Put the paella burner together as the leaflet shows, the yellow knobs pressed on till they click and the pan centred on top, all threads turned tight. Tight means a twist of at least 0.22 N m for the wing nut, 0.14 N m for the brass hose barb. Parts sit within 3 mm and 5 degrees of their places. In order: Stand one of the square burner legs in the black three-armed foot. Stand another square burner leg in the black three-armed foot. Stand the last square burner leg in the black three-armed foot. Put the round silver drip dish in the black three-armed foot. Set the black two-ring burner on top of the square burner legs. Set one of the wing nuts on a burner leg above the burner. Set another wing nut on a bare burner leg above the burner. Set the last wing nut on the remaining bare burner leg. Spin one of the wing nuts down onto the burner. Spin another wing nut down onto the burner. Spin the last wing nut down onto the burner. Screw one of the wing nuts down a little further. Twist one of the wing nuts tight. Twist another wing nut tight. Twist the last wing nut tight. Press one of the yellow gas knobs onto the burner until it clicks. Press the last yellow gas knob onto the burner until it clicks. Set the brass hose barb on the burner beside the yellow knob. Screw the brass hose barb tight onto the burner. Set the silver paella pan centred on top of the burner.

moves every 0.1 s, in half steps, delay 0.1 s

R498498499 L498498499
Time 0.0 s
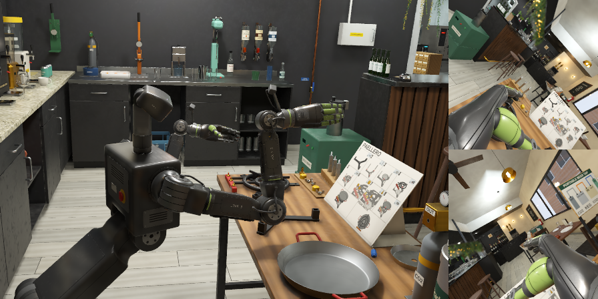C516 R589575624569512572571466438096t515488623i521606624m504606625r487607622l472604602e543652587 L511626725576510436436493423096t515512623i521394624m504394625r487393622l472396602e437688710

R498496499 L498494499
R498488499e500490500 L498488499e500490500
R498476499e500480500 L498478499e498480499
R497466497e500470500 L498468499e498468499
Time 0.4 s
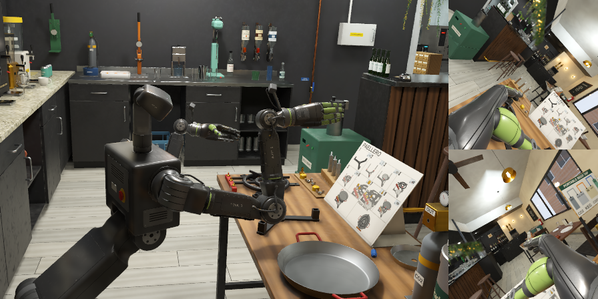C516 R589573624569513572571466438096t515488623i521606624m504606625r487607622l472604602e543651587 L511624725576510436436493423096t515512623i521394624m504394625r487393622l472396602e437687710

R497460497e500462500 L498458499e500462500
R498452499e502454501 L498450499e503454503
R498446499e500448503 L498444499e503450505
R498448499e500452503 L498448499e502452504
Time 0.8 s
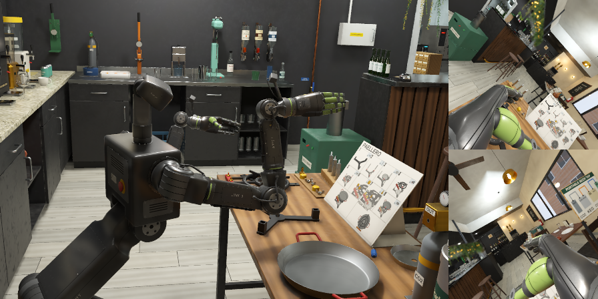C516 R589564624569513572571466438096t515488623i521606624m504606625r487607622l472604602e544643587 L511615725576510436436493423096t515512623i521394624m504394625r487393622l472396602e437679710

R497452497e500456500 L498454499e500456500
R497454497e500456500 L498454499e501458498
R498456499e500460500 L497456497e501460498
R498456499e500460500 L497456497e500460500
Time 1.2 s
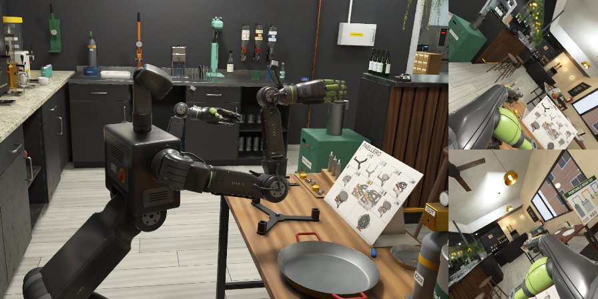C516 R589554624569513572571466438096t515488623i521606624m504606625r487607622l472604602e544632587 L511605725576510436436493423096t515512623i521394624m504394625r487393622l472396602e438669711

R498458499e500462500 L498460499e498462499
R497456497e500458500 L498456499e500458500
R497458497e500462500 L498458499e501460498
R497460497e500464500 L500458497e500460497
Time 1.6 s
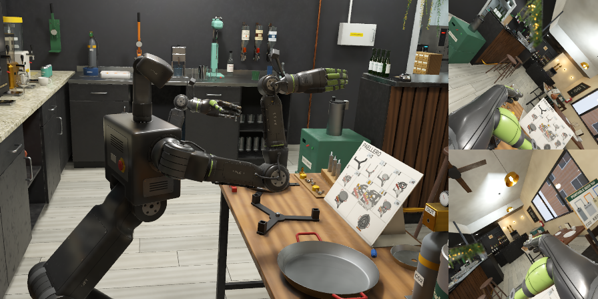C516 R589545624569513572571466438096t515488623i521606624m504606625r487607622l472604602e544623587 L511596725576510436436493423096t515512623i521394624m504394625r487393622l472396602e438660711

R498456499e500458500 L500454497e500456500
R498452499e500456500 L498452499e500456500
R497454497e500458500 L497456497e500458500
R497456497e500460500 L497458497e500460500
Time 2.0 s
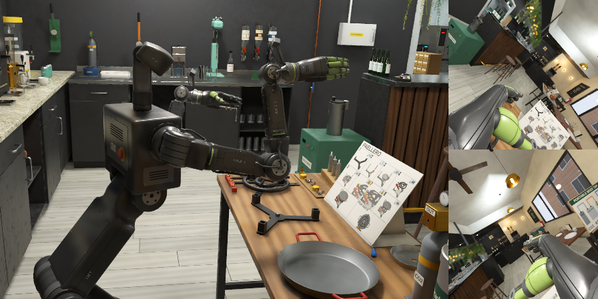C516 R589535624569513572571466438096t515488623i521606624m504606625r487607622l472604602e544612587 L511586725576510436436493423096t515512623i521394624m504394625r487393622l472396602e438649711

R497458497e500462500 L498458499e500460500
R500460497e500462500 L498458499e501460498
R500458497e500460500 L498456499e501458498
R498456499e500460500 L497456497e500458500
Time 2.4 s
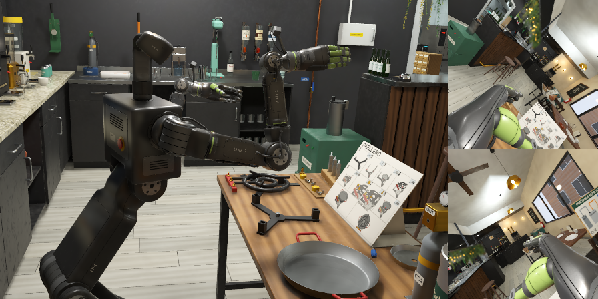C516 R589526624569513572571466438096t515488623i521606624m504606625r487607622l472604602e544603587 L511577725576510436436493423096t515512623i521394624m504394625r487393622l472396602e438640711

R497458497e500462500 L497458497e498460499
R497464497e498468499 L498466499e497464495
R497474497e498478496 L498474499e497472492
R497486497 L498484499
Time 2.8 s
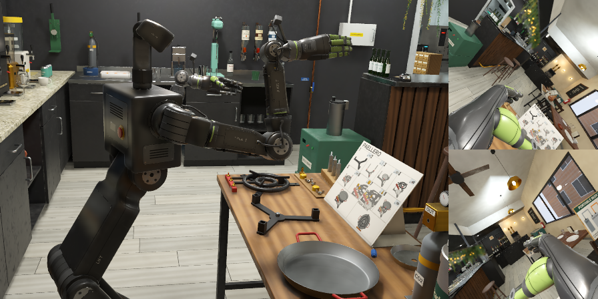C516 R589519624569513572571466438096t515488623i521606624m504606625r487607622l472604602e543596587 L511570725576510436436493423096t515512623i521394624m504394625r487393622l472396602e437633710

hold
hold
L497496497
hold
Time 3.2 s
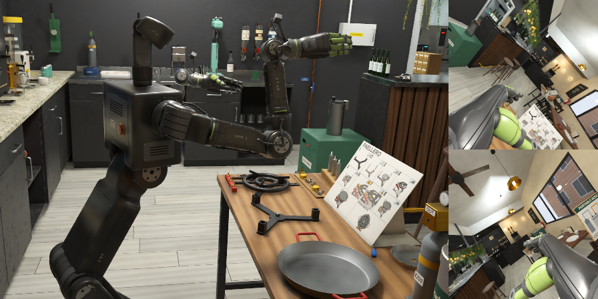C516 R589519624569513572571466438096t515488623i521606624m504606625r487607622l472604602e543596587 L511570725576510436436493423096t515512623i521394624m504394625r487393622l472396602e437632710

hold
B501500498
B505502490
B511505479
B517507466
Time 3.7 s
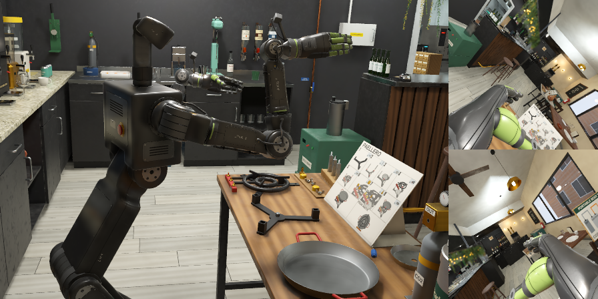C516 R589518623569512571570466437096t515488623i521606624m504606625r487607622l472604602e544596586 L513569724575510435435493424096t515512623i521394624m504394625r487393622l472396602e439632710

B522509455
B528511446
B532512437
B535513431
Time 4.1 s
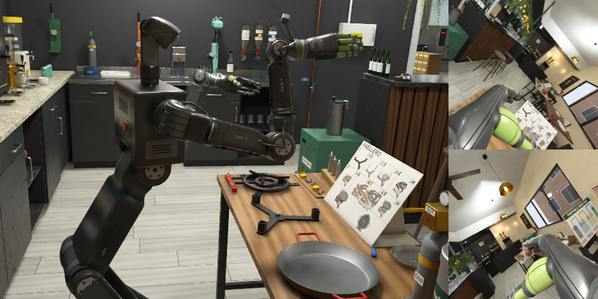C516 R596518611578513562562466429096t515488623i521606624m504606625r487607622l472604602e546596580 L533570721567510426426493433096t515512623i521394624m504394625r487393622l472396602e458632716

B538514425
B540514423
B540514421
B540515422
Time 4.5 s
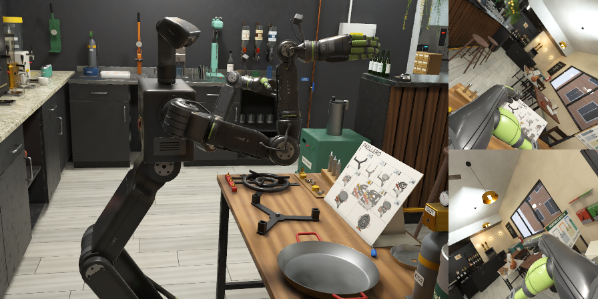C516 R603518588589513543545466417096t515488623i521606624m504606625r487607622l472604602e548596569 L566570710549510413413493450096t515512623i521394624m504394625r487393622l472396602e491632721

B538514425
B536513430
B533512436
B528511444
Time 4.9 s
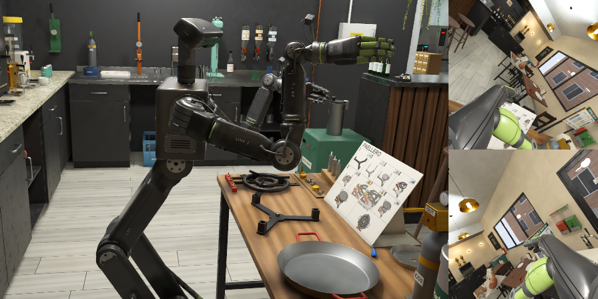C516 R606518561597513520523466409096t515488623i521606624m504606625r487607622l472604602e547596554 L600570688526510404404493473096t515512623i521394624m504394625r487393622l472396602e533632717

B523509454
B518507465
B512505476
B505503488
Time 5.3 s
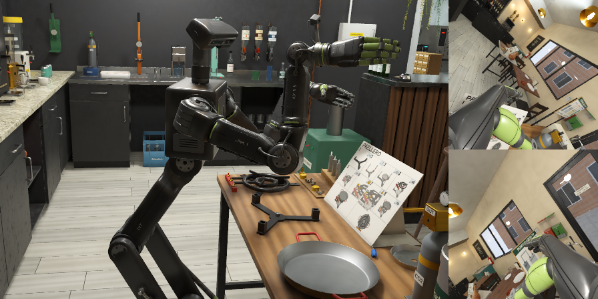C516 R605519547599513507511466407096t515488623i521606624m504606625r487607622l472604602e545596549 L615570674513510401401493486096t515512623i521394624m504394625r487393622l472396602e550632712

hold
hold
hold
hold
